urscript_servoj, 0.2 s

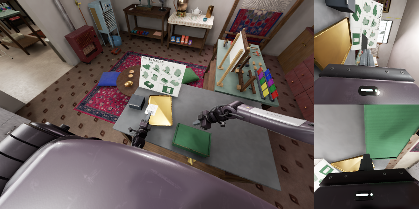R joints 81 36 -121 83 -35 15 46, 491 -122 922, -3 42 -91, -100 -6 0, 0. L joints 0 32 -72 79 74 0 -47, 447 203 928, 100 6 -3, 3 1 100, 0. Torso joints 902. Base. Head 20 56. Camera 122 25 1604, 52 19 -83, 34 -94 0
servoj([1.4127, 0.6316, -2.1117, 1.4403, -0.6191, 0.2600, 0.8030]) # right
rq_move(255) # right
servoj([-0.0011, 0.5601, -1.2542, 1.3745, 1.2850, 0.0017, -0.8183]) # left
rq_move(255) # left
set_torso([0.902])
set_base([0.000, 0.000, 0.0000])
set_head([0.3474, 0.9757])

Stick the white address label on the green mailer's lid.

servoj([-0.0437, 0.4360, -1.1461, 1.3305, 1.2294, 0.0956, -0.9035]) # left
set_base([0.000, 0.000, 0.0003])
set_head([0.3456, 0.9755])
